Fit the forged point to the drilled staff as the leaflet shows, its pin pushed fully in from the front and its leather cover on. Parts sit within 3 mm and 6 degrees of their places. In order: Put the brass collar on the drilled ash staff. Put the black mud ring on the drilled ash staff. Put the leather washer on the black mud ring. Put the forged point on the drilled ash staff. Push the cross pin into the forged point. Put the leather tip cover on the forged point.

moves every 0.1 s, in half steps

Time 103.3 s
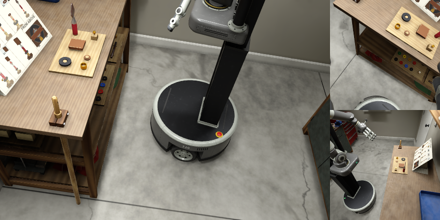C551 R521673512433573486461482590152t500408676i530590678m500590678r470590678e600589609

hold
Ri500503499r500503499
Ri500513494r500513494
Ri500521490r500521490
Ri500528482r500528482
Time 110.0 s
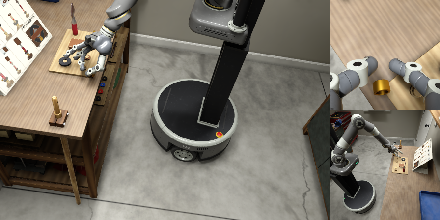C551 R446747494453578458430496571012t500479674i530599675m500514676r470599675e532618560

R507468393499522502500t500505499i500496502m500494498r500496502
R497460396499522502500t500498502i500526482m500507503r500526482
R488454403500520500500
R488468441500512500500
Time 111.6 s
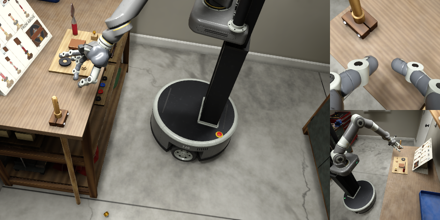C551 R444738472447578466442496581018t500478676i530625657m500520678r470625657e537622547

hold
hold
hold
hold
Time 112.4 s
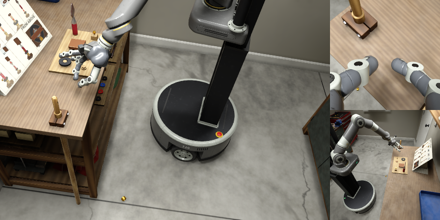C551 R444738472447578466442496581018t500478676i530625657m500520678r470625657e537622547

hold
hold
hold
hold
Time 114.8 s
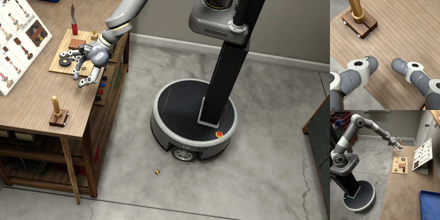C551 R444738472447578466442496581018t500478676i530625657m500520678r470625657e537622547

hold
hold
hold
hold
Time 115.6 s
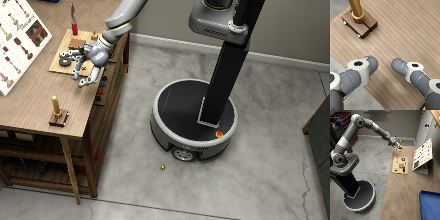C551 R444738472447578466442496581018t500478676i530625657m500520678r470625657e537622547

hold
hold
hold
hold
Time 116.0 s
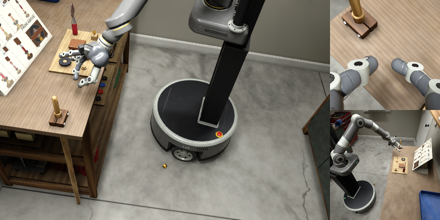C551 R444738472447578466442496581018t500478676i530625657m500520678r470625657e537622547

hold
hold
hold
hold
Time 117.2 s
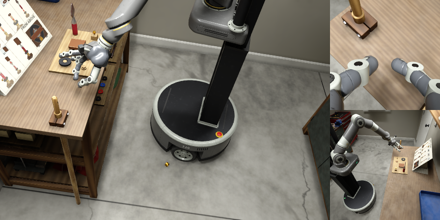C551 R444738472447578466442496581018t500478676i530625657m500520678r470625657e537622547

R528496503505502491500t500491500m500510500
R551494505510504484500t500489500m500512500
R573496503512506477500t500490500
R582494507515506473500
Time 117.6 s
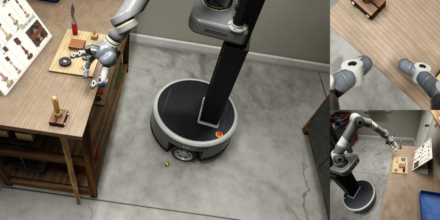C551 R457737473457586474445498583039t500468676i530625657m500531678r470625657e537619552

R589492507517506470500
R591492505517506470500
R589494505517506470500
R589494507517508468500
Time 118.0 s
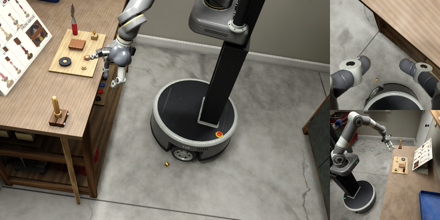C551 R475736474473595485448499585042t500467676i530625657m500532678r470625657e538616554

R588494509517508468500
R584496507517506470500e495506496
R578496505515506473500e494508494
R558498505511504479500
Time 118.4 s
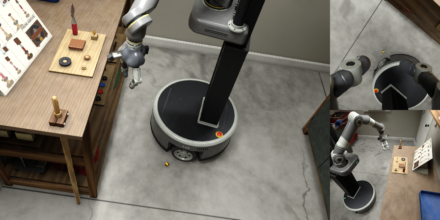C551 R495735476495600498453500588042t500467676i530625657m500532678r470625657e539616553

R537498502507502485500
R516500501
hold
hold
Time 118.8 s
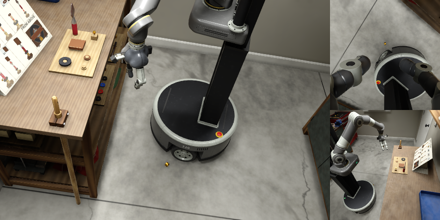C551 R498735476499600500453500588042t500467676i530625657m500532678r470625657e538617553

hold
B497500500
B489500500
B478500500
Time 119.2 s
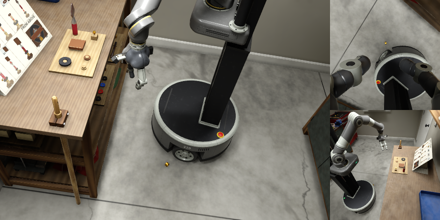C551 R501735475500600500453500588042t500467676i530625657m500532678r470625657e540617552

B467500500
R504498499 B456500500
B448500500
B442500500
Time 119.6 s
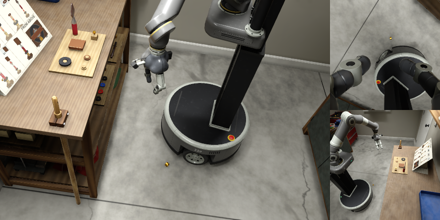C551 R521735470500600500453500588042t500467676i530625657m500532678r470625657e558617548

B438500501
B436500501
B436500500
B438500500
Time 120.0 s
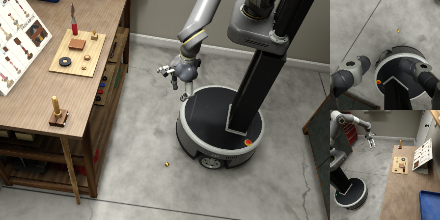C551 R548735463500600500453500588042t500467676i530625657m500532678r470625657e585617541

B443500500
B451500500
B460500500
B470500500
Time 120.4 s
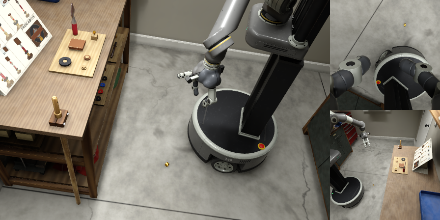C551 R568735458499600500453500588042t500467676i530625657m500532678r470625657e606617535

B480500500
hold
hold
hold
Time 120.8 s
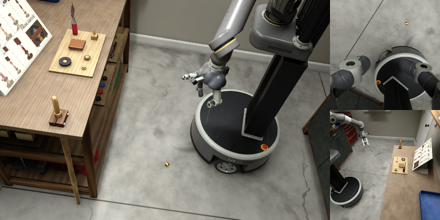C551 R571735457500600500453500588042t500467676i530625657m500532678r470625657e611617534

hold
hold
hold
hold
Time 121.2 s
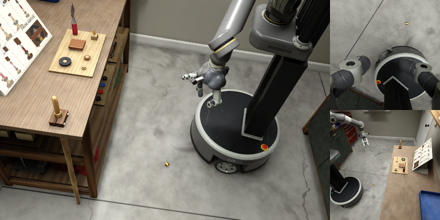C551 R571735457500600500453500588042t500467676i530625657m500532678r470625657e611617534

R500502500
R502506501e500506500
R500514500e500514500
R500520500e500522500
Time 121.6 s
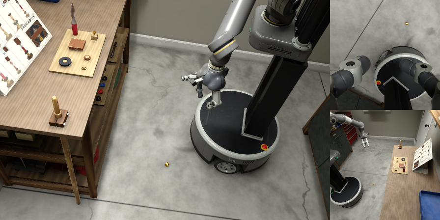C551 R571737457500600500453500588042t500467676i530625657m500532678r470625657e611618534

R500526500e502528501
R500534500e502534501
R500540500e500540500
R500546500e498542499
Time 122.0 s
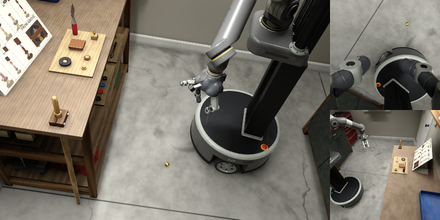C551 R571745457500600500453500588042t500467676i530625657m500532678r470625657e611626534

R500548500e496542499
R501544503e498540499
R499542502e500540500
R500540500e500540500
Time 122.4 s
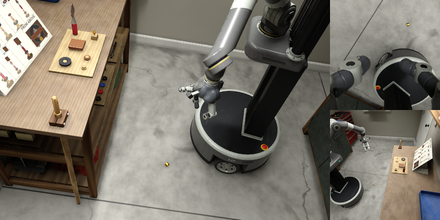C551 R571755457500600500453500588042t500467676i530625657m500532678r470625657e611635534

R500538500e500540500
R500536500e502538501
R500538500e500540500
R500538500e500540500
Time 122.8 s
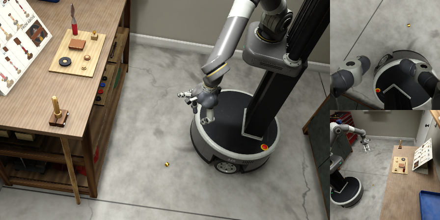C551 R571764457500600500453500588042t500467676i530625657m500532678r470625657e611644534

R500540500e500540500
R500538500e500540500
R502542501e500540500
R501542503e500540500
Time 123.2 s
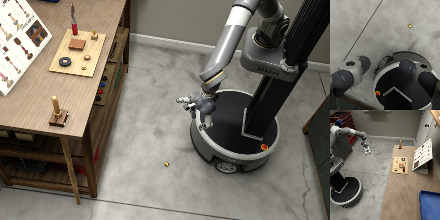C551 R571773457500600500453500588042t500467676i530625657m500532678r470625657e611653534

R499540502e500540500
R500536500e500540500
R500536500e502540501
R500540500e500542500
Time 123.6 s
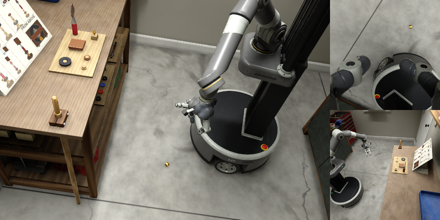C551 R571782457500600500453500588042t500467676i530625657m500532678r470625657e611662534

R500542500e500542500
R500542500e500542500
R500544500e500542500
R500540500e500540500
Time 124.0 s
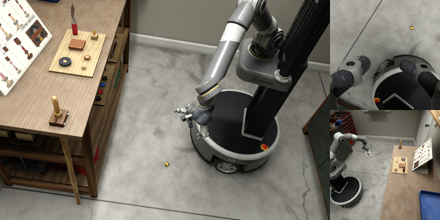C551 R571790457500600500453500588042t500467676i530625657m500532678r470625657e611671534

R500540500e500540500
R500538500e500540500
R500538500e500540500
R500538500e500538500
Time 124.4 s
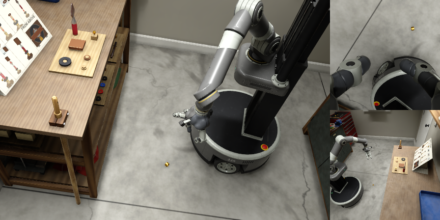C551 R571800457500600500453500588042t500467676i530625657m500532678r470625657e611680534

R501540503e500538500
R501538503e500538500
R500538500e500540500
R500538500e500540500
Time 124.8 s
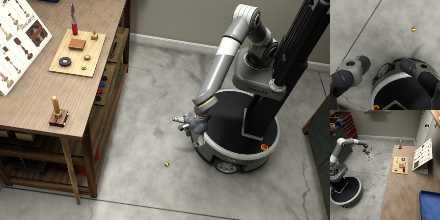C551 R571808457500600500453500588042t500467676i530625657m500532678r470625657e611688534

R500540500e500540500
R500538500e500540500
R500538500e500540500
R500536500e502538501
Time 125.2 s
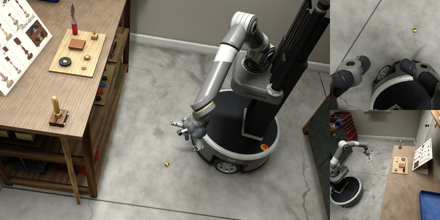C551 R571817457500600500453500588042t500467676i530625657m500532678r470625657e611697534

R500532500e501536503
R500524500e503532503
R500516500e501522503
R500508500e500510500
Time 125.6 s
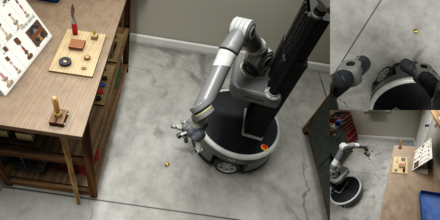C551 R571821457500600500453500588042t500467676i530625657m500532678r470625657e611704534

R499504502
hold
hold
hold
R500502500
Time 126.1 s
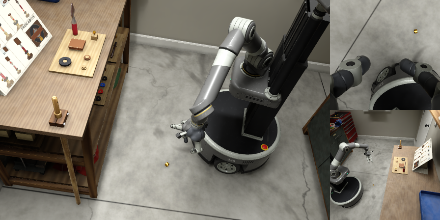C551 R571822457500600500453500588042t500467676i530625657m500532678r470625657e611704534

R500512500e500512500
R500526500e500528500
R502540501e500540500
R500548500e499544497
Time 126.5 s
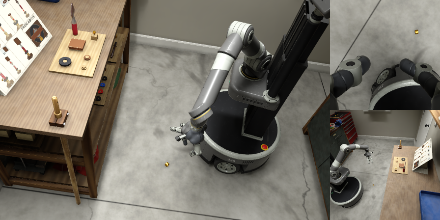C551 R571827457500600500453500588042t500467676i530625657m500532678r470625657e611710534

R500552500e497544497
R500546500e498542499
R500538500e502540501
R500538500e502540501
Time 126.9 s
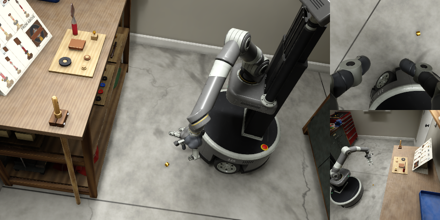C551 R571838457500600500453500588042t500467676i530625657m500532678r470625657e611719534

R500542500e500542500
R500544500e500542500
R500540500e500540500
R500536500e499538502
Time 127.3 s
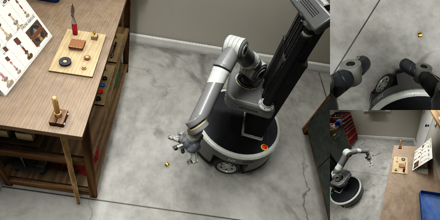C551 R571848457500600500453500588042t500467676i530625657m500532678r470625657e611728534

R500528500e503534503
R500514500e503522503
hold
hold
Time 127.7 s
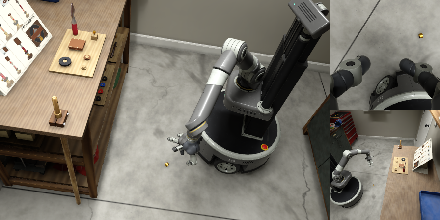C551 R571850457500600500453500588042t500467676i530625657m500532678r470625657e611733534

hold
hold
R500512506501494498500
R499526515501488498500
R496546524503480497500
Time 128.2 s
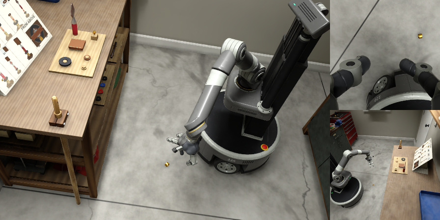C551 R571852458500600500451500587042t500467676i530625657m500532678r470625657e610734534

R494562532504472495500
R494574538506468494500
R493574540506466494500
R494574536506466494500
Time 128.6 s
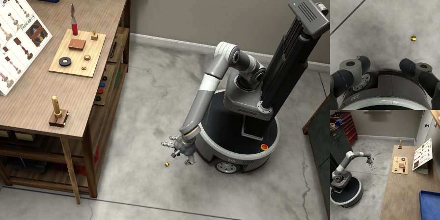C551 R570868467504600505430499572042t500467676i530625657m500532678r470625657e603740534

R494576538506466494500
R495576539508466496500
R495574539508466496500
R495574539508466496500e471544492
